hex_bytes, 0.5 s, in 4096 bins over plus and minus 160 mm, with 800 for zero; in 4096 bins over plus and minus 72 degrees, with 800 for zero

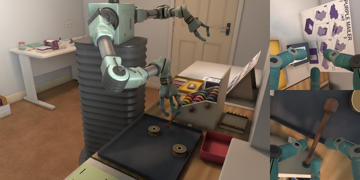R 190 514 941, 23 96 -14, -72 27 64, 36, tips 0 -23 147, 23 15 147, -23 15 147. L 483 237 1496, 71 71 -4, 70 -71 -3, 33, tips 0 25 146, 21 -12 147, -22 -12 147. Base. Camera 594, 0 39 92, 100 -1 0

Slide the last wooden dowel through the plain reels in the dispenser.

8967D27FF7957E48CFBF78008008007E77DF7FD81D7E17FE7F98007FC800800800C3D800800800800800800800800800800800800
